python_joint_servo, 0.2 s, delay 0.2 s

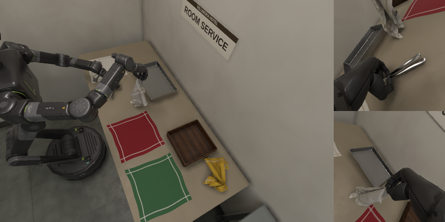R joints 98 31 -79 66 82 -68 12, 649 -160 1102, 0 0 -100, 91 42 0, 0, tips 14 48 121, 21 57 126, 3 56 125, -13 51 122, -28 53 110. L joints 43 27 -52 95 35 -65 21, 518 78 815, 1 0 -100, -87 50 0, 0, tips 18 -37 106, 19 -53 107, 7 -44 65, -10 -42 57, -22 -41 52. Torso joints 307. Base. Camera 403 -901 1875, 31 47 -82, 89 -45 8
right.servo_j([1.710, 0.533, -1.386, 1.154, 1.430, -1.194, 0.205])
right.gripper.move(0.000)
right.move_thumb(0.014, 0.048, 0.121)
right.move_index(0.021, 0.057, 0.126)
right.move_middle(0.003, 0.056, 0.125)
right.move_ring(-0.013, 0.051, 0.122)
right.move_little(-0.028, 0.053, 0.110)
left.servo_j([0.743, 0.474, -0.913, 1.656, 0.610, -1.142, 0.358])
left.gripper.move(0.000)
left.move_thumb(0.018, -0.037, 0.106)
left.move_index(0.019, -0.053, 0.107)
left.move_middle(0.007, -0.044, 0.065)
left.move_ring(-0.010, -0.042, 0.057)
left.move_little(-0.022, -0.041, 0.052)
torso.move(0.307)
base.move(0.000, 0.000, 0.000)

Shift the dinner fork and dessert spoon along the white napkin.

right.servo_j([1.711, 0.533, -1.386, 1.154, 1.430, -1.195, 0.206])
right.move_thumb(0.019, 0.070, 0.110)
right.move_index(0.020, 0.040, 0.118)
right.move_middle(0.004, 0.047, 0.121)
left.servo_j([0.802, 0.545, -0.932, 1.567, 0.938, -1.037, -0.067])
left.move_thumb(0.018, -0.041, 0.104)
left.move_index(0.020, -0.050, 0.106)
left.move_middle(0.007, -0.045, 0.065)
left.move_little(-0.021, -0.041, 0.053)
